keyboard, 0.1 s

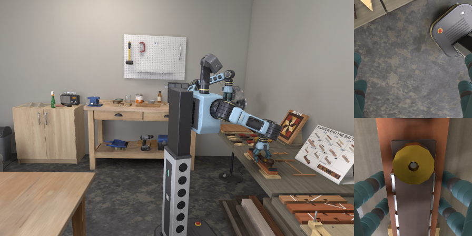R 607 621 1601, 0 100 0, 100 0 6, 51, tips 19 -33 130, 19 34 131, -19 34 131, -19 -33 131. L 400 275 1887, 0 100 0, -34 0 -94, 112, tips 18 66 131, 19 -66 131, -19 -66 131, -19 66 131. Base. Camera 660, 1 21 98, 100 -4 0

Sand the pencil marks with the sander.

R> a2 r9 s8 e1 x15 L> x1
